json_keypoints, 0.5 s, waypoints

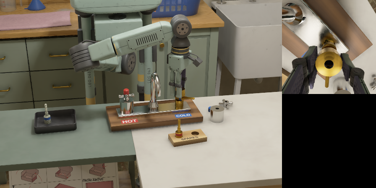R 567 193 104, 1 0 -100, -76 64 -1, 39. Camera 2087 -123 838, -89 10 -44, 12 99 -2
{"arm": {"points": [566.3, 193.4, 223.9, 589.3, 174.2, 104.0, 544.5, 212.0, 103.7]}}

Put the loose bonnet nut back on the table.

{"arm": {"points": [548.3, 221.6, 252.7, 569.1, 204.2, 132.9, 528.7, 238.3, 132.6]}}
